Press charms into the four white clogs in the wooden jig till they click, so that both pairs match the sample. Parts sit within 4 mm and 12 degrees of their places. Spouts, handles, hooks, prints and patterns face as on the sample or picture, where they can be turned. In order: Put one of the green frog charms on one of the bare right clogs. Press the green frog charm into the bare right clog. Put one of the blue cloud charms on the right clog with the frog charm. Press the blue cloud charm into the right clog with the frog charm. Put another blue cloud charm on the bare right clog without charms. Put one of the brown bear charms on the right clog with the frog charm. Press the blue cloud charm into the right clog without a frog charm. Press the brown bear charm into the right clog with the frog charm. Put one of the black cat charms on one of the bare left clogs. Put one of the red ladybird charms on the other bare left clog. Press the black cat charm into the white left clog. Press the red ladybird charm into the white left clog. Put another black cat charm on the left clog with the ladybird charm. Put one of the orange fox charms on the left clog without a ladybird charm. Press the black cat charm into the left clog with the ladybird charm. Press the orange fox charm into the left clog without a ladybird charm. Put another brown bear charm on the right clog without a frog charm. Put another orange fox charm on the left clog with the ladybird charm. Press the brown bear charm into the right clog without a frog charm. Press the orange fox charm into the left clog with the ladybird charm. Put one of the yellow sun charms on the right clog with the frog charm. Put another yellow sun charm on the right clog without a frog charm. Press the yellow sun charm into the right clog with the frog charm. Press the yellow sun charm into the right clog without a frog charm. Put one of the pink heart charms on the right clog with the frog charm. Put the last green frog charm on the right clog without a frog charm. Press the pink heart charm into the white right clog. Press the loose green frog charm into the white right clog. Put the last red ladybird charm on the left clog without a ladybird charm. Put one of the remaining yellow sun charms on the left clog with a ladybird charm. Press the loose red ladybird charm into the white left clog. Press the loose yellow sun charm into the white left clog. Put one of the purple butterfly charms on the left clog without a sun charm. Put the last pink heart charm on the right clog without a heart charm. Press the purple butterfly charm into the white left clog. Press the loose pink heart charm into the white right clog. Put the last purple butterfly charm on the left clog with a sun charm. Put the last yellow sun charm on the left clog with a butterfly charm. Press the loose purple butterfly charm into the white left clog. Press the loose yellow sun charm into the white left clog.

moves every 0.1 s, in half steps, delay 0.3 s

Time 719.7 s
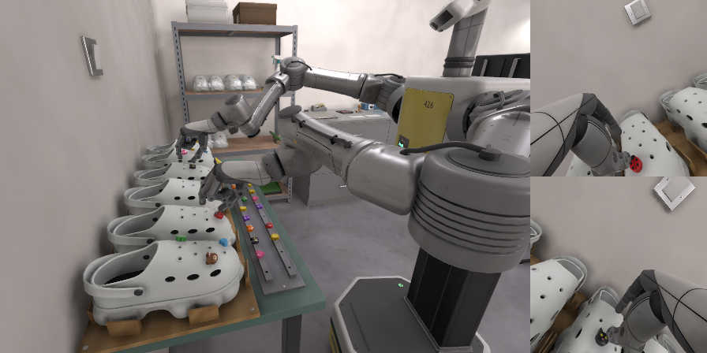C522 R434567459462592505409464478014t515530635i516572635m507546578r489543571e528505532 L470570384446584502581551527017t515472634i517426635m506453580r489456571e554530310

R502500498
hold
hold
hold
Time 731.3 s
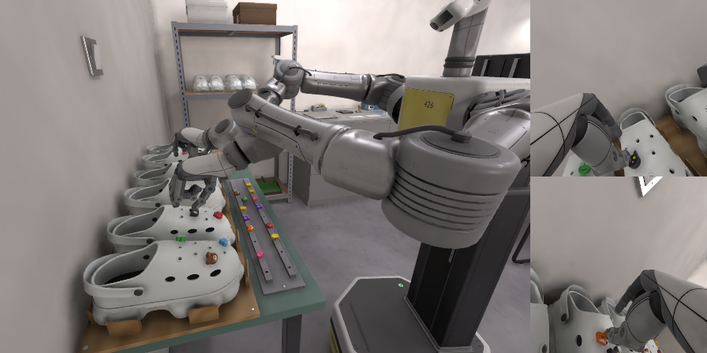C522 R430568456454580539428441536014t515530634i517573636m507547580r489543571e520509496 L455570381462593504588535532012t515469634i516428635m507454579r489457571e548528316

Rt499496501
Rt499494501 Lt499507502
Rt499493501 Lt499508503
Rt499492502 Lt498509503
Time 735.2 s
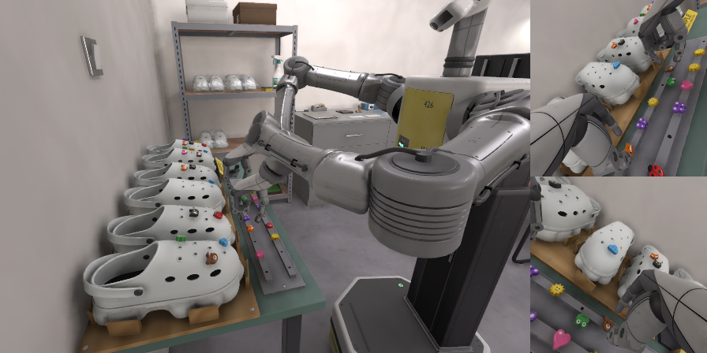C522 R474594462498600500403498474015t515529634i517573636m507547580r489543571e533504543 L488594408499600500596501473016t515472634i517427635m507453580r489457571e545534319

R502520500 L502520500500498500500
R502526500500502500500 L500526500
R502524500500502500500t500501500i500497500 L500524500500498502500t500498500i499501500
R502518500t501504500i500494500 L502518498t501495500i500505500
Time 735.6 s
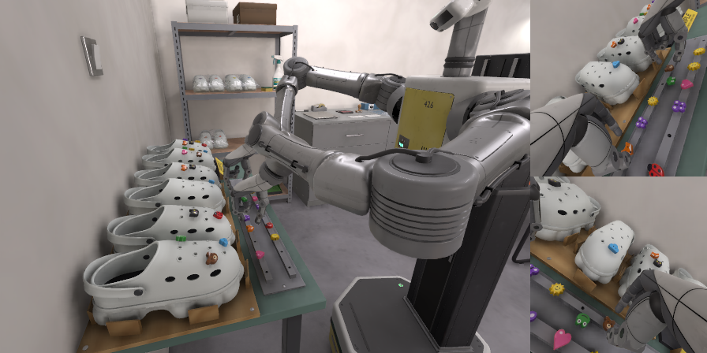C522 R474596462499600500403499475015t515529634i517573636m507547580r489543571e533506542 L489596408499600500596501473016t515472634i517427635m507453580r489457571e545535320

R502508500 L502510498
R502502500t500504500i500494499 Lt501495500i501505500
Rt501503500i501493499 Lt501496500i501505500
Rt501504500i500498499 Lt500499499i500502499
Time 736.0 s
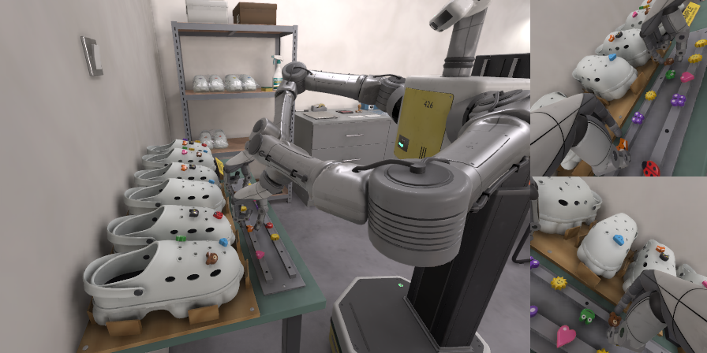C522 R474601462499600500403499475010t516532634i517568636m507547580r489543571e532510542 L488601408498600500597502474010t515468634i517431636m507453580r489457571e546537320

R502498500t500503499i500495499 Lt500495498i500506498m500500499r500500499
R502490500t500507498i501491497m500500497r500501498 L502490500t501491497i501510497m500500496r500500497
R502480500t501510497i502487496r500500497 L502478500t501488497i501511497
R502462498502502502500t501510497i502488496m500500496r500500497 L502458498502500502500t501489497r500500497
R501444494503502505500t501511497m500500497r500500497e502462490 L499440496505500505500t501489497m500500497r500500497
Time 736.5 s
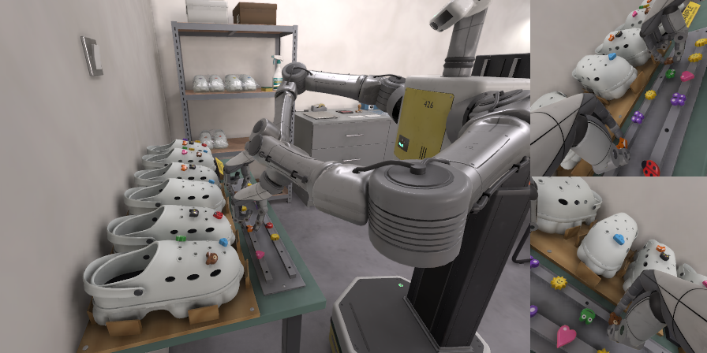C522 R474600462499600500403499476008t516533634i516567636m507547580r489543571e532509542 L488600408498600500597502474008t516467634i517433635m507453580r489457570e546537320

R498432479506502509500t501512497m500500497r500500497e495452471 L490424488509502508500t501489497m500500497r500500497
R493426462512502514500t501512497m500500497r500500497 L482418476512502512500t501489497m500500497r500499497
R486430444515502517500t501512497m500500497r500501497 L469420461515502515500t501489497m500500497r500499497
R482440433517504519500t501512497m500500497r500501497 L458430451519502518500t501489497m500500497r500499497
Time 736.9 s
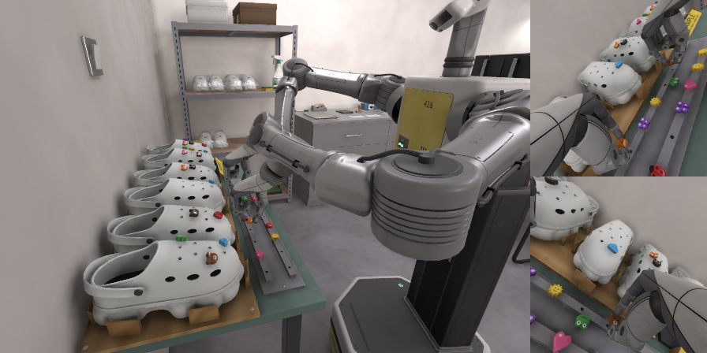C522 R473591461496600501403496477007t516533634i517565635m507547576r489544567e532501540 L488590407496600503596505474008t516467634i517433635m507452575r489457566e547531317

R480452423516504521500t501512497m500500497r500501497e472476403 L450444442521502520500t501489497m500500497r500499497
R477462418518504524500t501512497m500500497r500501497e472482391 L444456439520502522500t501489497m500500497
R475470418518506524500t501511497m500500497e475496387 L441466436520502522500t501489497m500500497r500499498
R474478422516504521500t501511497m500501497r500501498e480506392 L439478437519502520500t501489497m500499497r500498499
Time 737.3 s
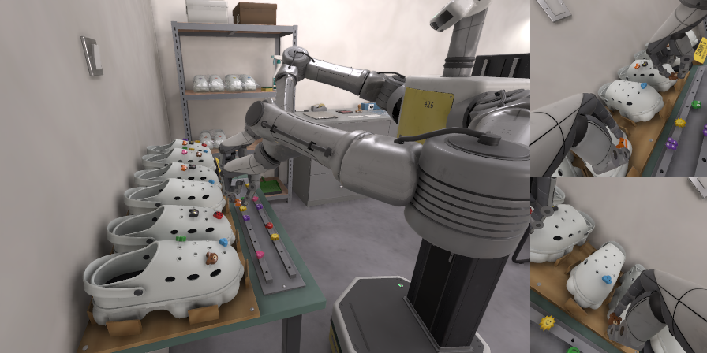C522 R469577449483598512404486478007t516533634i517565635m507547572r489545563e528494524 L479574399484598515594520474008t516467634i517433635m507452572r489456563e557526307

R477486430513502517500t501512497r500501499e486512404 L441488444515502517500t501489497
R477492439510502514500t501512497e491514417 L448494453512500514500t501489497
R480500454506502509500t501512497e494518436 L458502466508500510500t501489497
R484504468503502507500t501511497e494522454 L466506475507500507500t501489497
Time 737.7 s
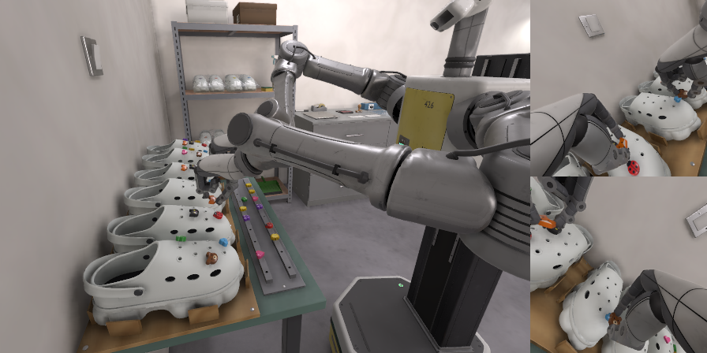C522 R462571430467591526406472479008t516533634i517565635m507548568r489546560e524493501 L463567384469590530589538476008t516467634i517433635m507452568r489453560e564528302

R489508484501500504500t501511497e497516473 L478510488t501489497
R495508495t501511497e497514485 L490510500502500502500t501489497
Rt501512497 L497504504t501489497
R502500502t501512497 Lt501489497
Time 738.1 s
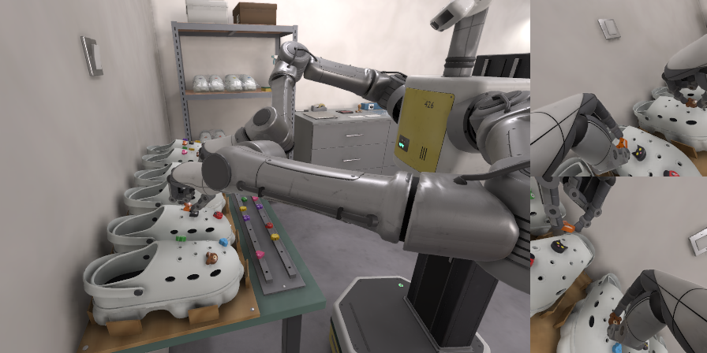C522 R458572422463588530407469479008t516533634i517565635m507548568r489546560e523496491 L456568377465587534587544478008t516467634i517433635m507451568r489453560e564531302

Rt501512497 L504498503t501489497
Rt501511497 Lt501489497
Rt501511497 Lt501489497
Rt501512497 Lt501489497
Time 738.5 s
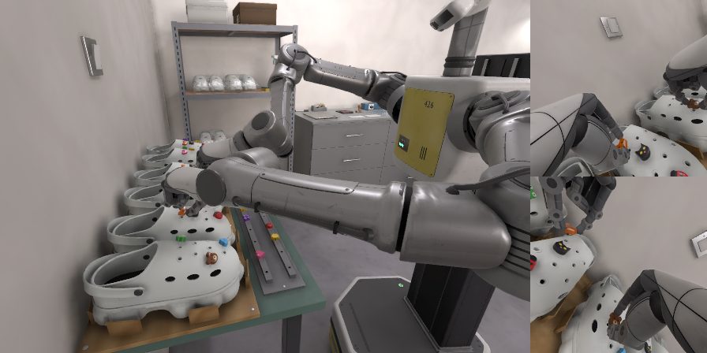C522 R457573421463588530408468478008t516533634i517565635m507548568r489546560e523497490 L454569377464587534587545478008t516467634i517433635m507451568r489453560e563532302

R501498504t501512497i502489497 L503496505t501489497
R503498505t501512497 L503496507t500489497
R503498505t501511497 Lt500489497
Rt501511497 Lt500489497
L504498503t500489497
Lt500489497
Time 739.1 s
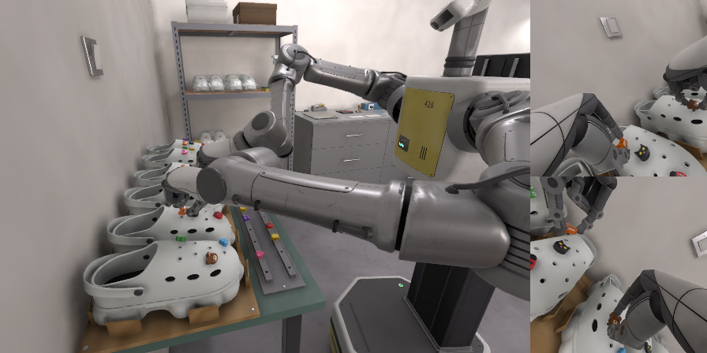C522 R458573422463588530408468478008t516534634i517566636m507548568r489546560e523497491 L454569378464587534587545478008t516467634i517433635m507451568r489453560e563532302

R500500502502500502500 L501500504500500502500t500489497
R495508503501500506500 L499508506500502502500t500489497
R495514505501500506500 L497514506500504502500t500489497
R495514507501500504500 L495514507t500489497
R495510507 L497510507t500489497
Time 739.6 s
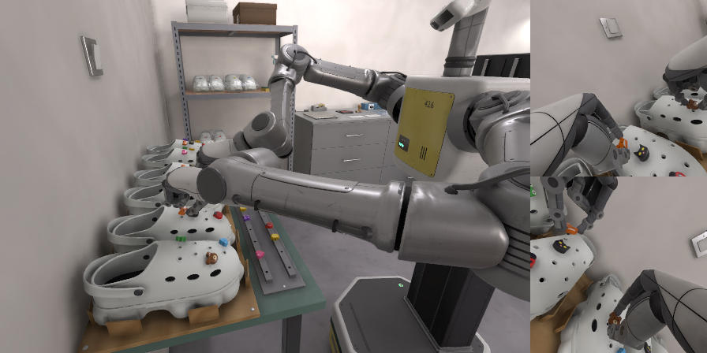C522 R457574422461587530408466478008t516534634i517566636m507548568r489546560e522498490 L454570378464586535586545478008t516467634i517433635m507451568r489453560e563533303

R497508506 L501506506t500489497
R501504504 L503502505t500489497
Lt500489497i502510497
Lt500489497
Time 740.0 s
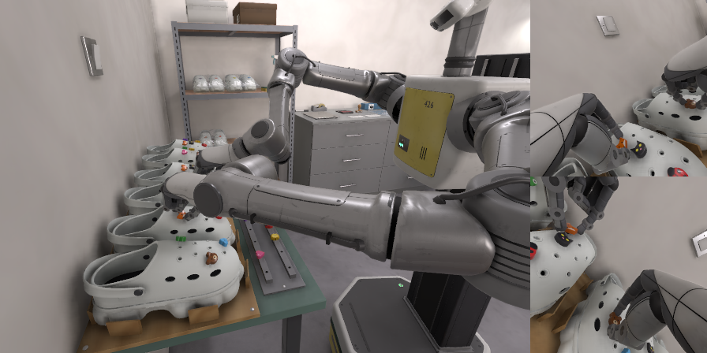C522 R455576423459586531409465478008t516533634i517566636m507548568r489546560e522500490 L453573379464586535586546477008t516467634i517433635m507451568r489453560e562534304

R502498502 Lt500489497
Lt500489497
R502498502500500502500t501506499i501494499 Lt500495499i500505499
Rt500500501i500499500 Lt500501500i499500500
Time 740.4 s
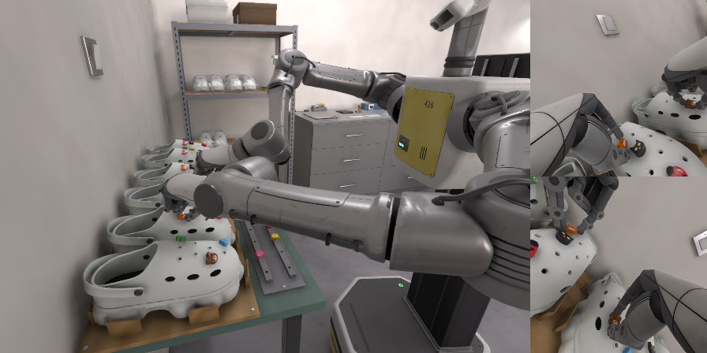C522 R455577423459586531409465478008t516533634i517566636m507548568r489546560e522500490 L453573379464586535586546477008t516467634i517433635m507451568r489453560e562535304

Rt500499500i500501500 L502498502502500502500i500499500
L502498502t500501500
Rt500499499i500501499 Li500499500
Ri500501500 Lt500501500i500499500
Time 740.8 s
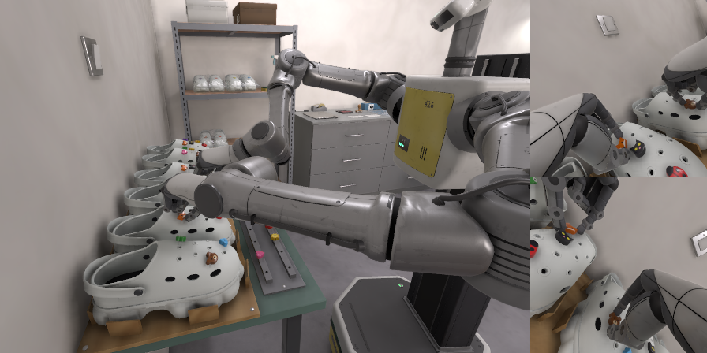C522 R455577423459586531409464478010t515532635i517567636m507548568r489546560e522501490 L453573379463586536586546477010t515468634i516432636m507451568r489453560e562535304

Rt499497500i499504500 L504496503t500503500i500497500
R504494501i500503500 L504494503498500500500t499504500
R506486499500500502500t500498500i500503500m500499505r500498504 L508488500500500502500t500502500i500497500m500500502r500501503
R511476496499498506500t500501500i500501500m500499506r500497507 L513478494503498507500m500502507r500501505
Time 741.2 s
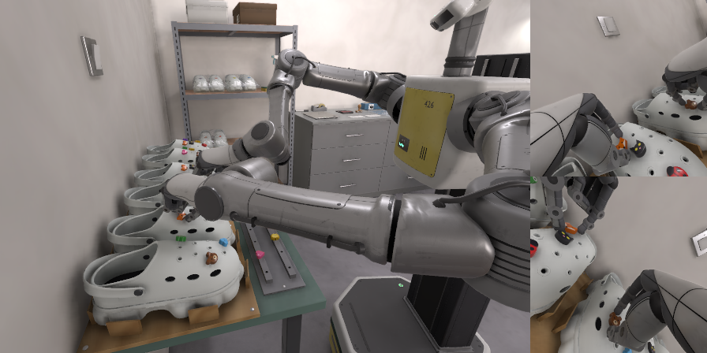C522 R455577423459586531409464478012t515531634i517569636m507548568r489546560e522501490 L453573379463586536585547477012t515469634i517430636m507451568r489453560e562535303

R503472494497496507500t500501500i499501500m500500506r500497507 L505472493504496511500m500502508r500501506
R485472495496494509500m500498505r500499506e502494500 L484472497505496515500m500502506r500501506
R476478499496494509500m500498504r500500504 L477480502504498513500m500501504r500501505
R485490501m500499504r500501503 L487492504i499500500m500500502r500502504
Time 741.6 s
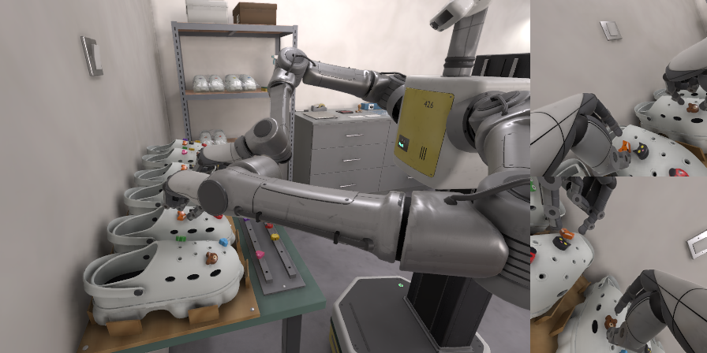C522 R456573422455585529411461477014t515530634i517572636m507547573r489543566e522499491 L454569378459583536584551479015t515471634i517427636m507453573r489454565e564534302

Lm500500502
Rr500500501 Lm500500502r500501502
Rm500501502 Lm500500502
hold
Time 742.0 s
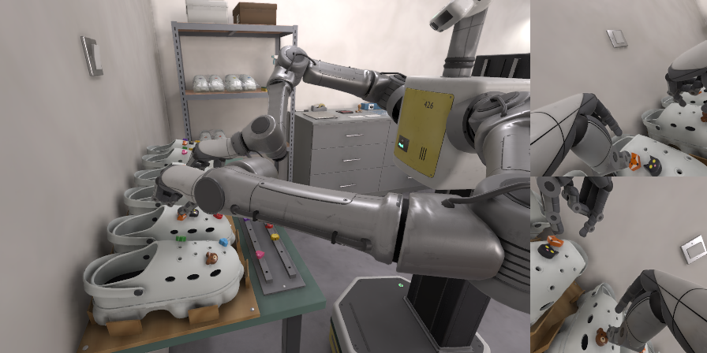C522 R452570421451583527413457475013t515530634i516572636m507546578r489544571e522498491 L450567377454580537581555481015t515471634i516427636m507454577r489456570e563535303

Lm500499502
R499506506 L501506506
R497514507 L499514508
R496520509 L496520509
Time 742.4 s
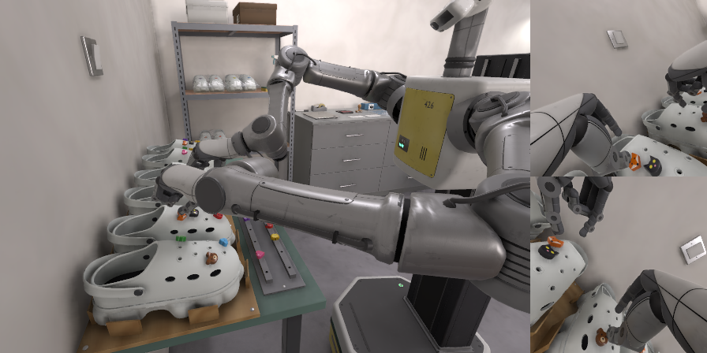C522 R452570421451583527413457475014t515530634i516572636m507547580r489543571e522498491 L450567377454580537581556481015t515471634i516427636m507454579r489456572e563535303

R499520508 L499520508
R496520509 L499518508t500501501
Rt499495501 Lt499504501
Rt499493502
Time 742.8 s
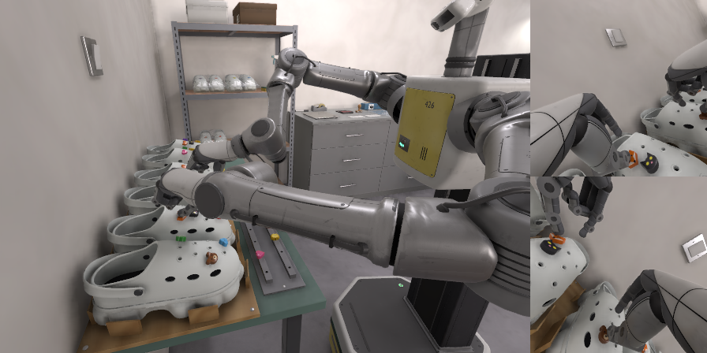C522 R452572422451583527413457475010t516533633i516572636m507547580r489543571e522501492 L450569378453580537581556481013t515469633i516427636m507454580r489456572e562537304

Rt499492502 Lt499506502
Rt498491502 Lt499507502
Rt498490502 L495514507500498500500t498508502
Rt498489503 L494516509
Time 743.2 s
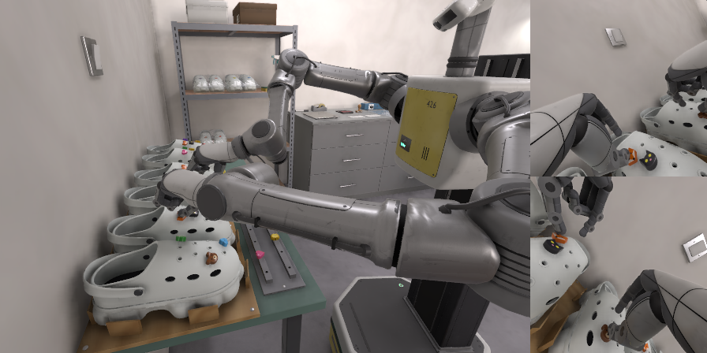C522 R452573422451583527413457475009t516535633i516572636m507547580r489543571e522501492 L450569378454580537581556481012t516468633i516427636m507454580r489456572e562537304

R494518511t498488503 L494522509t498509502
R493524513t498487503 L494526511
Rt498486502 Lt498510502
Rt497484503 Lt498512502
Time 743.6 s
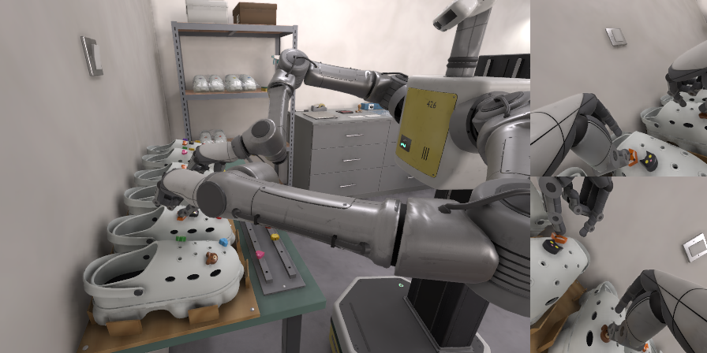C522 R452573422451583527413457475009t516535633i516572636m507547580r489543571e522501492 L450569378453580537581556481012t515468634i516427636m507454580r489456572e562537304

Rt497483503 Lt498513502
Rt497482503 Lt497514502
Rt497480502i500501500 L492524511
R494520511t496478502 L497516507t497515502
R497514507t496477502 L501506504t497515502
R501502504t496476503e501494492 L509490498t497516502
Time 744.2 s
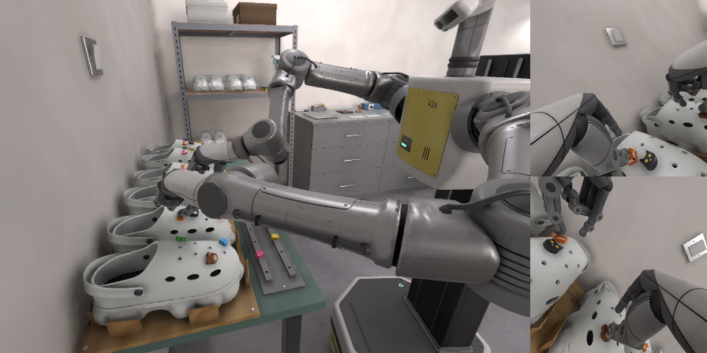C522 R452573422451583526413457475009t516535633i516572636m507547580r489543571e522502492 L450569378453580537581556481012t516468633i516427636m507454580r489456572e562537304

R507492503t496476502 L521478496500496498500t497516502
R516484503t496477502 L542480504499490496500t499508501
R520480504500500500500 L558490515500484492500t501493499
R524480511498500498500t502510500 L563502520498478487500t502489499
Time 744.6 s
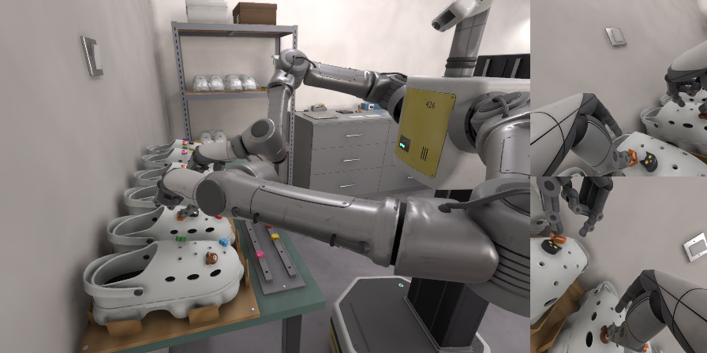C522 R452572422452583527413457476016t515528634i516573636m507547580r489543571e522499492 L451568378454581537581555481024t513480635i516427636m507454580r489456572e564536302

R528492522499500496500t503517499 L561510522499472485500t502489499
R532502537497498493500t503517499 L557514523497470483500
R536508546494498489500e504488552 L550516524497470481500
R539512554492498486500e507488560 L547516523497470481500
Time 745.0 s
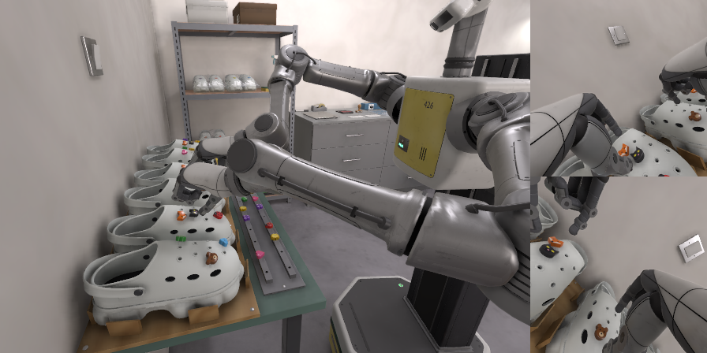C522 R456569423453584526412458476029t513515636i516573636m507547580r489543571e523496495 L462567380455584530587549493019t514476635i516427636m507453580r489456572e568541300

R540516556491498484500e508496565 L545516523497470481500
R540520556490498480500e511500571 L543516520495468481500
R538520556490498480500e513502572 L543516522495470481500
R536520558490498480500e515504570 L543518522497470481500
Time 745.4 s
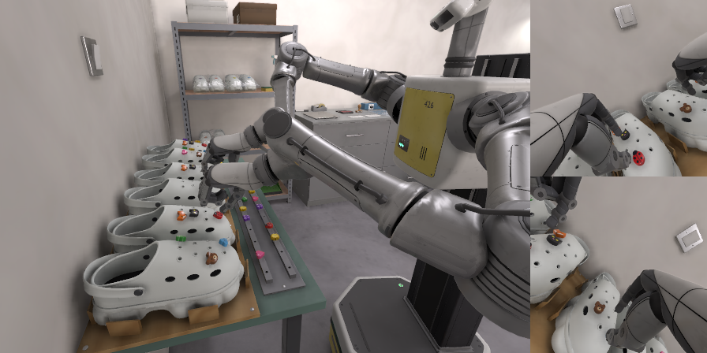C522 R464571433459589521410465476017t515527635i516573636m507547580r489543571e524494509 L473571384460590520592537513016t515472635i516427636m507453580r489456572e564544304

R534522555490496478500e518506568 L541518522497470481500
R535524553490496478500e520508567 L541520522495470481500
R534526555490498480500e522510565 L539520520496470479500e454500548
R535528553489498482500e525512562 L541522520498470479500e457486547
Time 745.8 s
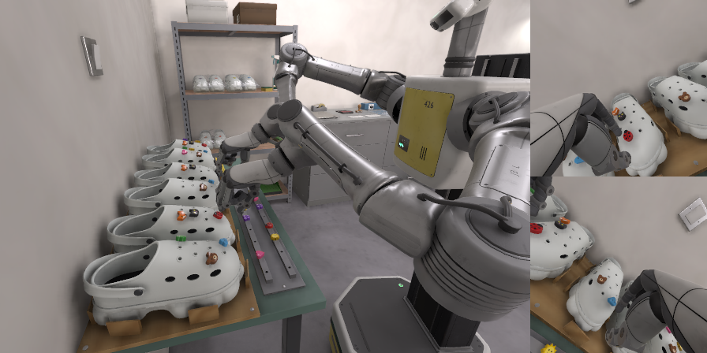C522 R472576445473595513406477476016t515528635i516573636m507547580r489543571e528494525 L482575387469594512590526535015t515472635i516427636m507453580r489456572e555546312

R533530551491496482500 L543522520497470481500e457480547
R530530546493498484500 L543524520495472481500e459478547
R525528539494498487500 L545528523496472479500e459472547
R522528533496498491500 L545532521497472481500e461462546
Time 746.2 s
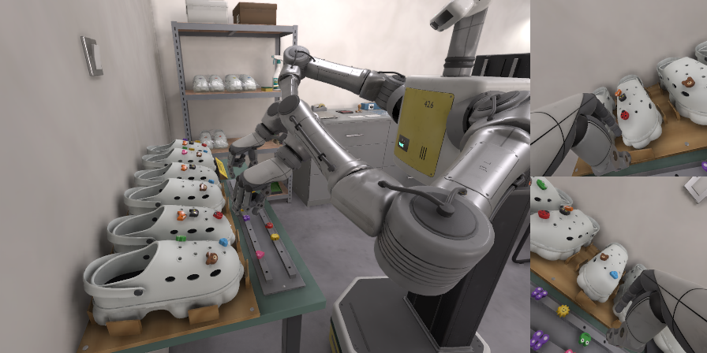C522 R480583456487599505404489475016t515528635i516573636m507547580r489543571e533496539 L491580391480598505582515555015t515472635i516427636m507453580r489456572e547545321

R518526526495500493500 L541534518497474483500e464454540
R513524517497500495500 L536534515497480485500e473468538
R508520510499500496500 L530532512498484487500e481482527
R503514505 L519526506500490490500e489490516
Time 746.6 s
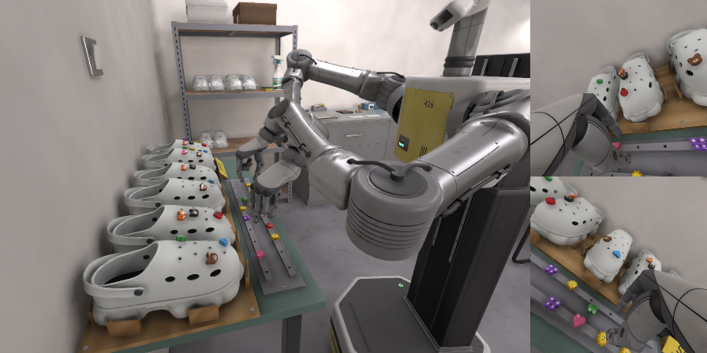C522 R486589464496600501403496474016t515528635i516573636m507547580r489543571e537499547 L500586395491600500570506571015t515472635i516427636m507453580r489456572e539537330

R502508500 L510518502e494494509
R502502498 L506510501500498498500
hold
hold
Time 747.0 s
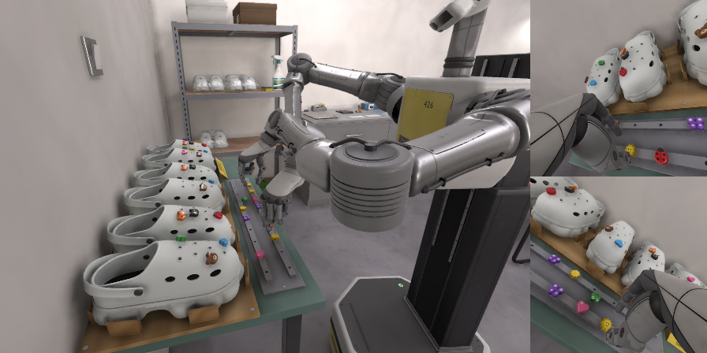C522 R487594466499600500403499474016t515528635i516573636m507547580r489543571e537502548 L506593397498600499563502578015t515472635i516427636m507453580r489456572e536535334

hold
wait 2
R502498498 L501498496
R503498496
L503500496
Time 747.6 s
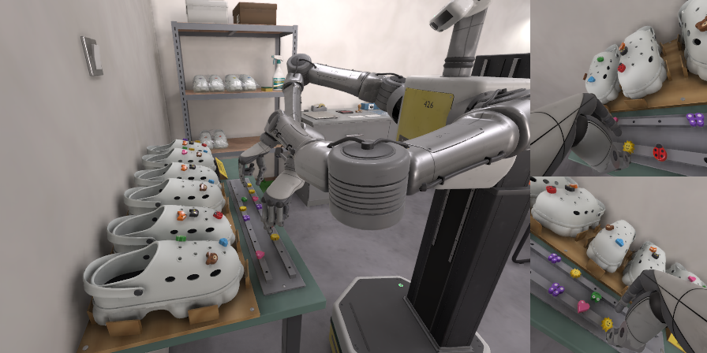C522 R487594466498600500403498474016t515528635i516573636m507547580r489543571e537502548 L506594397499600499562501578015t515472635i516427636m507453580r489456572e536535334

L502500498
hold
hold
R500506500 L502506500
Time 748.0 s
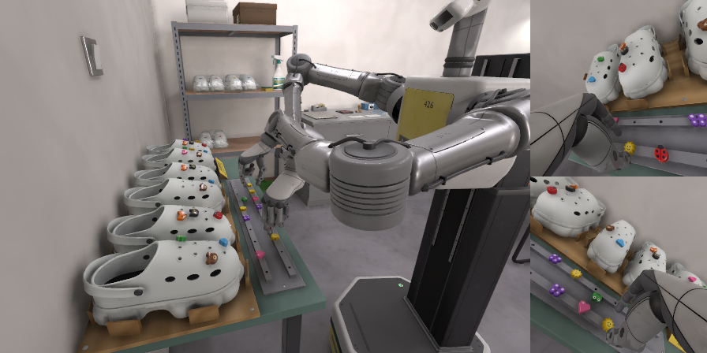C522 R487594466498600500403498474016t515528635i516573636m507547580r489543571e537502548 L506594397499600499562501578015t515472635i516427636m507453580r489456572e536535333

R500518500500502500500 L502516500500498500500e497498506
R502524500 L502524500e497498507
R502526500t501502500i500498500 L500526500500498500500t500498500i500502500e496500509
R502520498t501506500i500494500 L500520498t501495500i501505500e497496506
R502512498 L502510498t501494500i501506500e497492507
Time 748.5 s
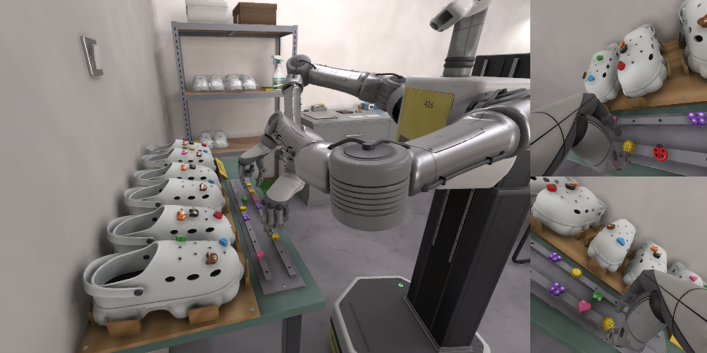C522 R487597466499600500403499475016t515528635i516573636m507547580r489543571e536504547 L506597397499600499562501579015t515472635i516427636m507453580r489456572e536534334

Rt501506500i500494500 L502502498500500500500t501494500i500506500e497490506
R502500500t500502499i500497499 Lt501497500i500501500e500500502
Rt501506498i501493498 Lt500495498i500505498r500500499
R502498500t501510497i502489497m500500497r500500497 Lt501491497i502510497m500500497r500500497
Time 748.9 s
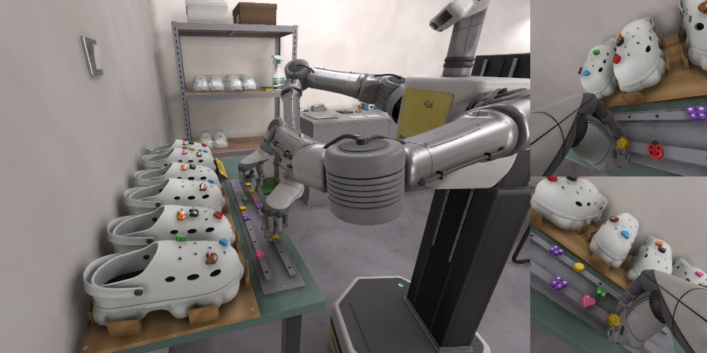C522 R487601465499600500403499475010t515532635i516569636m507547580r489543571e535507547 L506601397499600499561501579009t515468635i517431636m507453580r489456572e535533335

R502490500t501513496i502488496 L502492500t501488496i502513496e497490504
R502480500t501512497m500500496r500500497 L502480500t501488497m500500496r500500497e495474503
R498466498t501513497m500500497r500500497 L499464496t501488497m500500497r500500497e496448501
R493452493498500502500t501512497m500500497r500500497e503484496 L494452491498500502500t501489497m500500497r500500497e497426504
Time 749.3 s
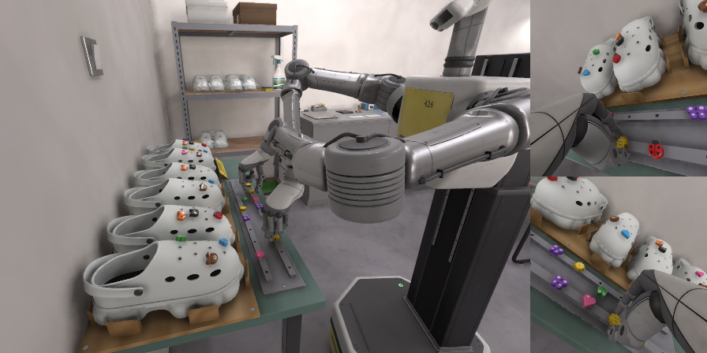C522 R487601466499600500403499475008t516533634i517567636m507547578r489543570e535507547 L506601397499600499561501579008t516467634i517432635m507453579r489456570e535532335

R477442479495502503500t501512497m500500497r500500497e500470488 L478442476495500503500t501489497m500500497r500500497e500406500
R461440468493502505500t501512497m500500497r500501497e493466474 L461438460495498505500t501489497m500500497r500499497e512406492
R447440457492500509500t501512497m500500497r500501497e488474467 L449440448493498507500t501488497m500500497r500499497e517430483
R440444454490500510500t501512497m500500497r500501497 L442446440490498508500t501488497m500500497r500499497
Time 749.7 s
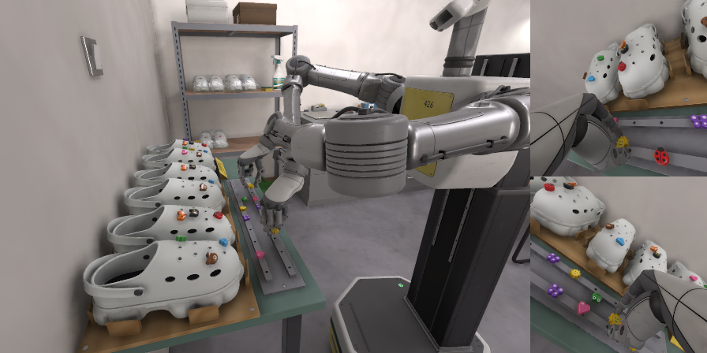C522 R485592464498600499403498476008t516533634i517567635m507547574r489543566e536501547 L504592395498600498561503579007t516466634i517432635m507453575r489456566e535517335

R436450451488500510500t501512497m500500497 L440452440490498510500t501489497m500500497r500499497
R434454451488500510500t501512497m500501497r500501498 L440456440488498510500t500489497m500500497
R434458449490500512500t501512497e477508459 L439458437488498512500t500489497m500499498r500499498
R432460449490500512500t501512497r500502499e478508457 L439462437490498512500t500489497r500499499
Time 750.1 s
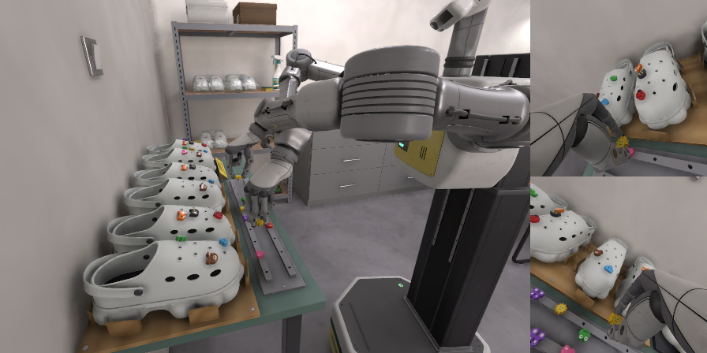C522 R472580455492599492403491476008t516533634i517567635m507547571r489545562e534497540 L492580383493599491560511580007t516466634i517432635m507453571r489455562e539504330

R438468452490500510500t501512497e478510455 L442468440490498510500t500489497m499498499
R445476457490500508500t501513497e478518457 L447474445492498509500t500489497
R456484465t501512497 L456484455495498505500t500489497
R464492473497502506500t501512497 L466492465495500503500t500489497
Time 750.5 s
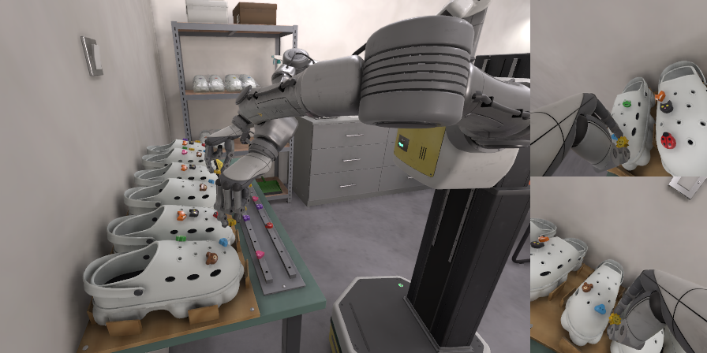C522 R455571442485597483404481478009t516533634i517567635m507548568r489546560e529497531 L476571367485597482557523579008t516466634i517432635m507452568r489454560e543500327

R477500481497502504500t501512497 L478498477497500504500t500489497
R488506490498500502500t501512496 L488502488t500489497
Rt501512496 L496504497t500489497
Rt501512497 Lt500489497
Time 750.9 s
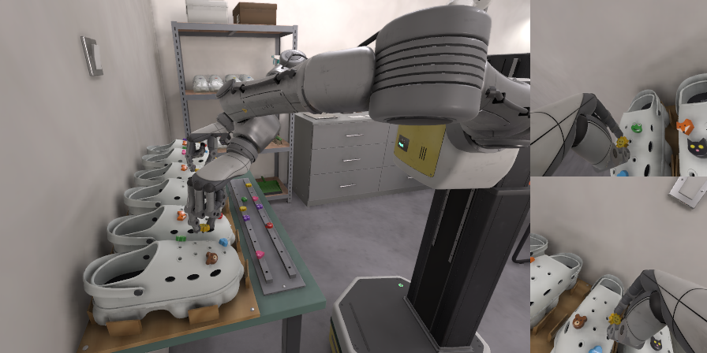C522 R447569435482596481405478479009t516533634i517567635m507548568r489547560e526500524 L468569359483596479556526579008t516466634i517432635m507451568r489454560e544500325

Rt501512497 L504498503500500502500t500489497
Rt501512497 Lt500489497
Rt501512497 Lt500489497
Rt501512497 Lt500489497
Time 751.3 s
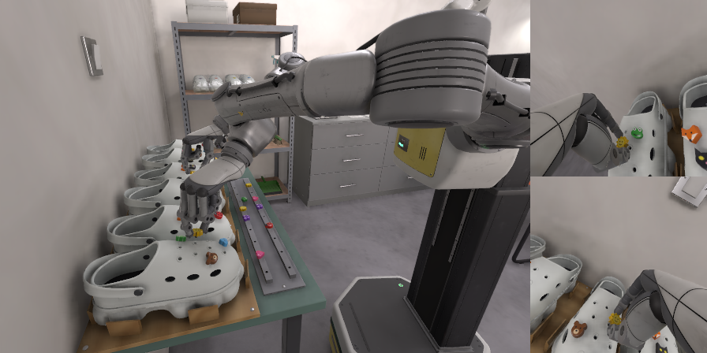C522 R446569435482596480405478479009t516533634i517567635m507548568r489547560e526501523 L467570358482596479555527579008t516466634i517432635m507451568r489454560e544501325

Rt501512497 Lt500489497
R502498502t501512497 L503498505t500489497
Rt501512497 Lt500489497
Rt501512497 L502496502t500489497
Rt501512497 Lt500489497
Rt501512497 L502498500t500489497
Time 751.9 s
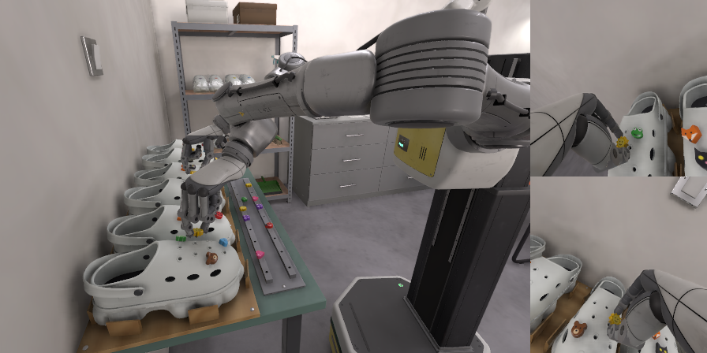C522 R446569435482596480405477479009t516533634i517567635m507548568r489547560e526501524 L467570359482596479555527579008t516466634i517432635m507451568r489454560e543501325

R502502502t501512497 L502502500498500500500t500489497
R500508500502500502500t501512497 L500508500496500499500t500489497
R498512498t501512496 L496512501496498499500t500489497
R498516498502500502500t501512496 L496514499496498499500t500489497
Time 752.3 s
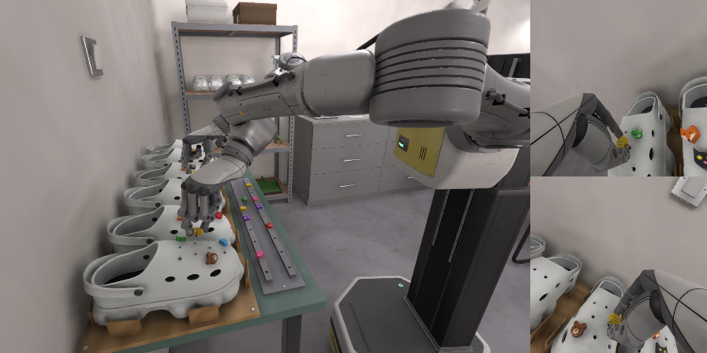C522 R446570435482596480405477479009t516533634i517567635m507548568r489547560e526501524 L467570358482596479555528579008t516466634i517432635m507451568r489454560e543501326

R498514498t501512497 L498512498t500489497
R500508498t501512497 L500508498t500489497
R502502500t501512497 L502504500t500489497
Rt501513497 Lt500489497
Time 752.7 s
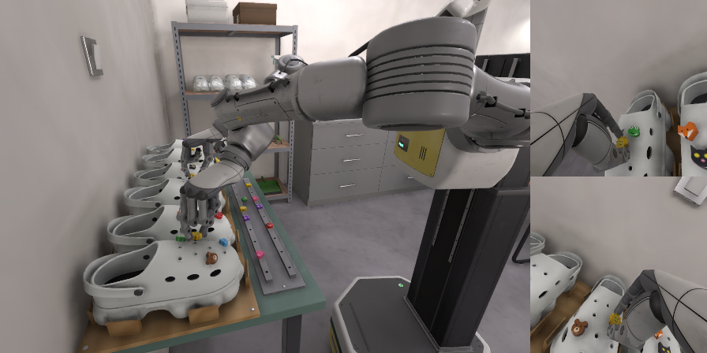C522 R445573434480596481405476478009t516533634i517567635m507548568r489547560e525504523 L466573358483596476555529578008t516466634i517432635m507451568r489454560e542502327

Rt501513497 Lt500488497
R502500500t501512497 Lt500488497
Rt501512496 Lt500489497
Rt501512496 Lt500488497
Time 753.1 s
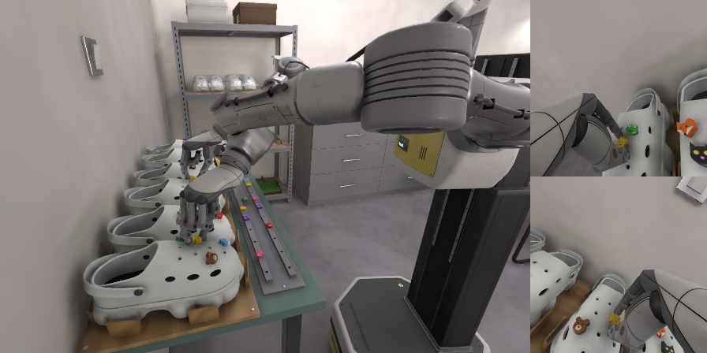C522 R445574434480596481405476478009t516533634i517567635m507548568r489547560e524505522 L466574358483596476555529578008t516466634i517432635m507451568r489454560e541503327

Rt501512496 Lt500488497
R502500500t501512497 Lt500488497
Rt501512497 Lt500488497
Rt501512497 Lt500488497
